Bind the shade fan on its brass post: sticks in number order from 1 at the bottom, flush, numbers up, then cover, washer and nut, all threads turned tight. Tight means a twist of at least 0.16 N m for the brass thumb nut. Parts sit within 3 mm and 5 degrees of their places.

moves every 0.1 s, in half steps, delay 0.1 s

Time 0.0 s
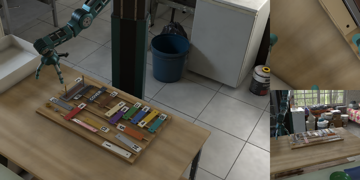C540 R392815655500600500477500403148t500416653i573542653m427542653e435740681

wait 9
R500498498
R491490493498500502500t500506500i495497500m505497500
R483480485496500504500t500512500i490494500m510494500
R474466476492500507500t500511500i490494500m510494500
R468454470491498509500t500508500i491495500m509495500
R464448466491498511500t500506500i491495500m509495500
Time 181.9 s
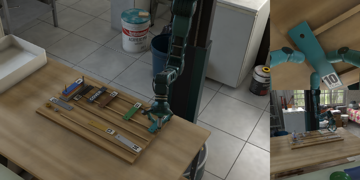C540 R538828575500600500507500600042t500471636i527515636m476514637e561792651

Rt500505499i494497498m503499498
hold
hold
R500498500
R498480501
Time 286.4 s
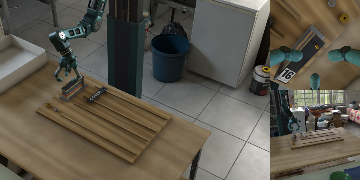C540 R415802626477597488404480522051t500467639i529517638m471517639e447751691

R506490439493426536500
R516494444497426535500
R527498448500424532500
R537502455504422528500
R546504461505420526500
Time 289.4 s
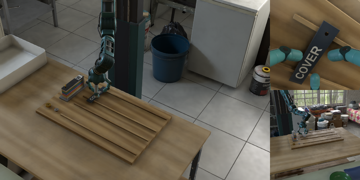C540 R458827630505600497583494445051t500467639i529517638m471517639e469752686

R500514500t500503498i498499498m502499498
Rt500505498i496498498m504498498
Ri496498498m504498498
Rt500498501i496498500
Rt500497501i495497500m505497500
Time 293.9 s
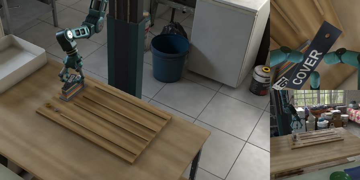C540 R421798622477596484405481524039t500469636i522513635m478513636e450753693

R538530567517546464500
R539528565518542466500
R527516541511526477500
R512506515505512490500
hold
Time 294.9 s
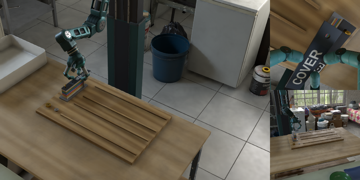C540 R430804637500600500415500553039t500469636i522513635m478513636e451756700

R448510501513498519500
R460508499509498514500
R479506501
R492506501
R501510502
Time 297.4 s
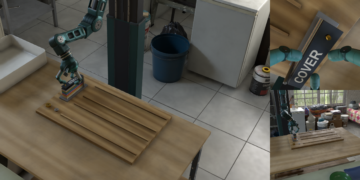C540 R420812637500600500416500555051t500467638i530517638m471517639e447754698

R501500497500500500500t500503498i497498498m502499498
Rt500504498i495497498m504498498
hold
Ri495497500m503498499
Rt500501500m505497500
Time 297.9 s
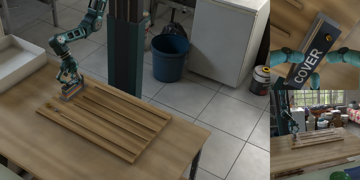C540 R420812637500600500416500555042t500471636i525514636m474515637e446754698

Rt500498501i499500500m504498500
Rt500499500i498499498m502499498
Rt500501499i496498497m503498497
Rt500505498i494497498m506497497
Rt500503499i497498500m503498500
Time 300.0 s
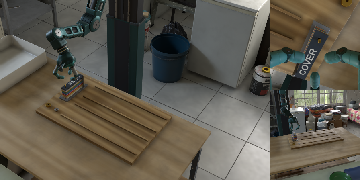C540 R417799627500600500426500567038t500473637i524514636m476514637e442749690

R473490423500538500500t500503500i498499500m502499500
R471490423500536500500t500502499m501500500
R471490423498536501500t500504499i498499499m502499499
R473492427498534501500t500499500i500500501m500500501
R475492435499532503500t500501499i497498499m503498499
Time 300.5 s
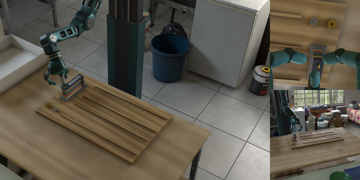C540 R409797608501600501451500587031t500476636i520511636m480512636e436738676

R480494448499526503500t500501501i501500501m500500501
R487496462498518501500
R493498481498510501500
hold
hold
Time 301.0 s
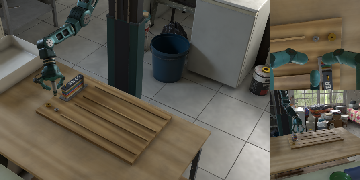C540 R405796598500600501467500594030t500477637i520512636m480512637e434731670

hold
hold
R500504500e500508500
R500514500e500518500
R500530500e500532500
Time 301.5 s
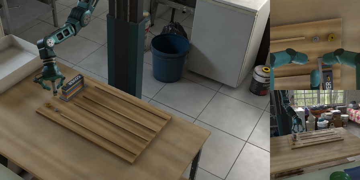C540 R405796598500600500467500594030t500477637i520512637m480512637e434733670

R500546500e500540500
R500558500e499542498
R499552498e499542498
R499546498e500544500
R500542500e500546500
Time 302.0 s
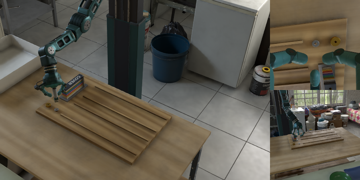C540 R405808598500600500467500594030t500477637i520512637m480512637e434743670

R501544502e501546502
R498542501e500544500
R498540501e500546500
R500532500e501548502
R500518500e501532502
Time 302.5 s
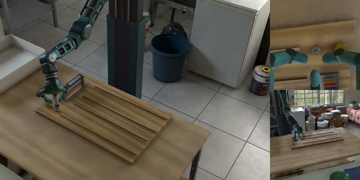C540 R405819598500600500467500594030t500477637i520512637m480512637e434755670

hold
hold
hold
hold
R500510500
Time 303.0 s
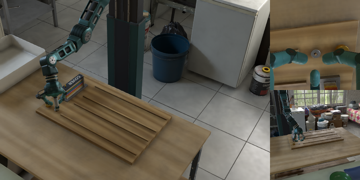C540 R405820598500600500467500594030t500477637i520512637m480512637e434756670

R498520501
R499524503
R499524503
R499524503
R498522501
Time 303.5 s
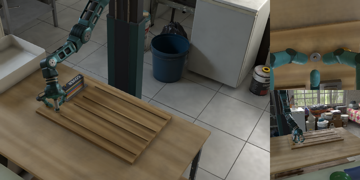C540 R405825598500600500467500594030t500477637i520512637m480512637e433755670

R499516498
R499510498
R500506500
hold
hold
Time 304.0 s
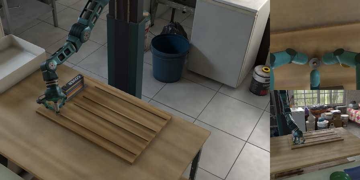C540 R405829598500600500467500594030t500477637i520512637m480512637e433754669

Rt500503500i498499500m503499500
Rt500509500i493496500m507496500
Rt500501499i499499499m501499499
Rt500502498i496498498m504498498
Rt500503500i496498500m504498500
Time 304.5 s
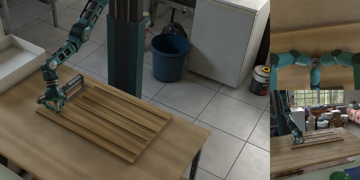C540 R405829598500600500467500594021t500481636i517510636m484509636e433754669

Rt500503501i497498501
Rt500504501i497498501m503498501
Rt500500499i499499499m501499499
Rt500502498i496498497m504498497
Rt500502497m504498496
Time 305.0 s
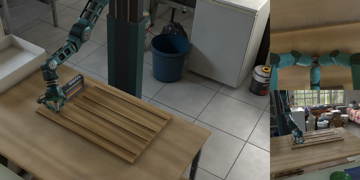C540 R405829598500600500467500594016t500484637i514508637m486508637e433754669

R500500500t500501499i497498498m503498498
R500496500
R499488498
R499472498
R500452500
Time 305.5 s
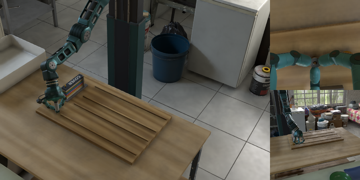C540 R405827598500600500467500594016t500483636i514508636m486508636e433755669

R500430500
R501412502
R506404511
R514410527t500502499i496498497m504498497
R527444558
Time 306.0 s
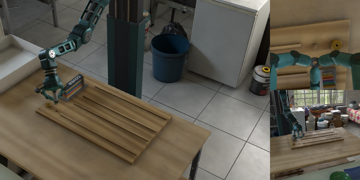C540 R406805600500600499467500594016t500483636i514508636m486508636e435759672

R538480586
R545506599
R543512593
R534516575
R524518551
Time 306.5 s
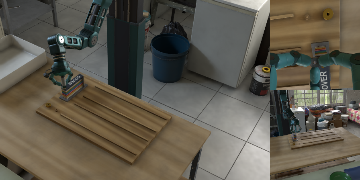C540 R415803620499600499467501594016t500483636i514508636m486508636e443774688

R513512525
R505506509t500501499i497498498m503498498
hold
hold
R493504498
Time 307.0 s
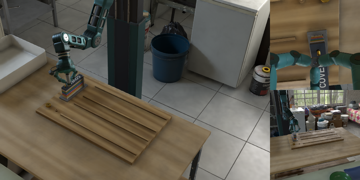C540 R417805625500600500467500594016t500483636i514508636m487508636e445776691

R487506498
R484506497
R489504498
R493504498
R498506501
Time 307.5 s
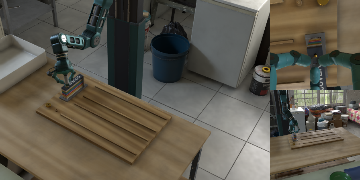C540 R415806625500600500467500594016t500483636i514508636m487508636e444775691

R500510500
R501516502
hold
R500504500
hold
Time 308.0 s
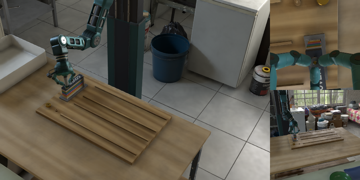C540 R415809625500600500467500594016t500483636i514508636m487508636e444776691

hold
R500508500
R500516500t500501500i498498498m502499498
R500516500t500501500i499499500m501500500
R500508500t500499500i501500500m499500500
Rt500498500i501501500m499501500
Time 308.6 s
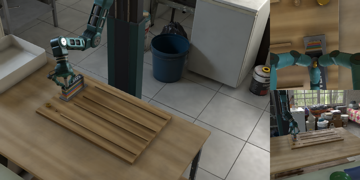C540 R415811625500600500467500594016t500483636i514508636m486508636e445776692

Rt500497500i502501500m498501500
Rt500497500i503502500m497502500
Rt500494500i506503500m494503500
Rt500493500i507504500m493504500
hold
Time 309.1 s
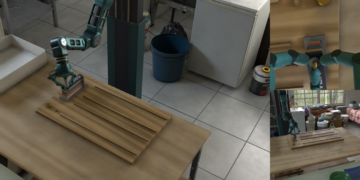C540 R415811625500600500467500594027t500477636i519511636m482510636e445776692

Rm496502500
R500482500
R499460498
R488446489500510500500
R475448477500522500500
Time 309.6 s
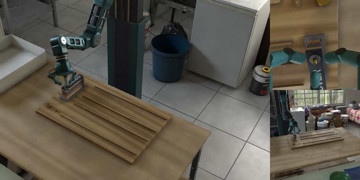C540 R415806625500600500467500594036t500473636i523513636m477513636e443775690

R464466468500532500500
R459486461500538500500
R456496460500540500500
R456498460500540500500
R456500460498540501500
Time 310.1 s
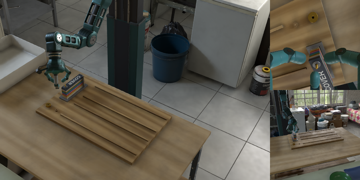C540 R405800616501600500497500600036t500473636i523513636m477513636e438768682

R458500459499540503500
R462516463499536503500
R465536468501532502500
R476566479500522500500
R490586489
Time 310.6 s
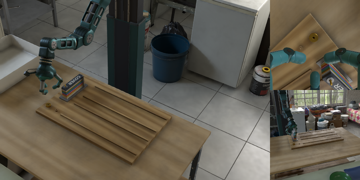C540 R395805607501600501529499596036t500473636i523513636m477513636e435763676

R497586499
R501568502
R501540502
R503518501499500503500
hold
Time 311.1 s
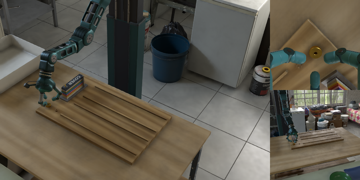C540 R394821606501600500531499595036t500473636i523513636m477513636e436764678

hold
R496508501
R492518503
R492524503
R496522501
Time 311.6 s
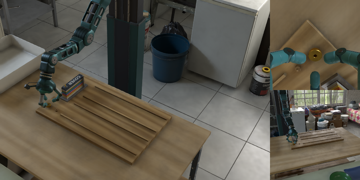C540 R393824606500600500531500595036t500473636i523513636m477513636e436764678

R498522501
R500520500
R500516500
R502512499
hold
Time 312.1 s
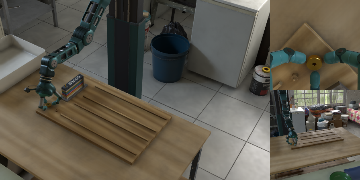C540 R393829607500600500531500595036t500473636i523513636m477513636e435764677

hold
R500500500
Rt500506500i496498500m504498500
hold
Ri496498500m504498500
Rt500503500i496498500m504498500
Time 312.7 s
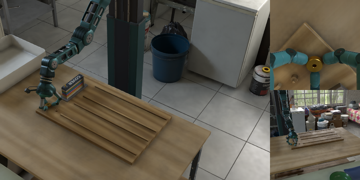C540 R393830607500600500531500595028t500478636i520511636m480512636e435764677

Rt500498500i496498500m504498500
Rt500499499i499500499m501500499
Rt500501499i497498498m503498498
Rt500503498i496498497m504498497
R500498500t500503499
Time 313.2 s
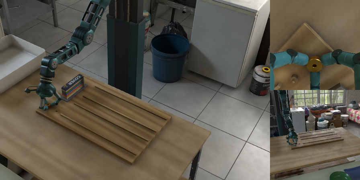C540 R393830607500600500531500595024t500479636i517510636m483510636e435764677

R500492500t500503499i496498498m504498498
R500484500
R500476500
R501478502
hold
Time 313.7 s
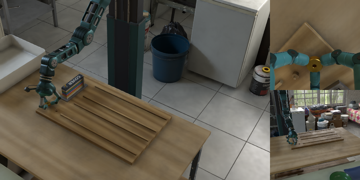C540 R393826606500600500531500595023t500479636i517510636m483510636e436764678

hold
hold
R499494498
R499480498e499480498
R500464500e500462500
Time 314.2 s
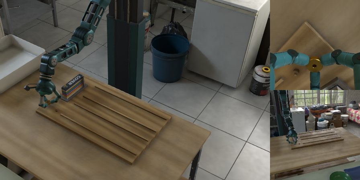C540 R393825607500600500531500595023t500479636i517510636m483510636e436763678

R500450500e500452500
R501448502e500454500
R500448500e500456500
R500458500e500456500
R500474500e500462500
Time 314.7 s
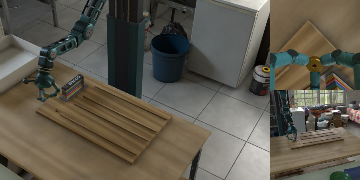C540 R393812607500600500531500595023t500479636i517510636m483510636e436751678

hold
hold
hold
hold
hold
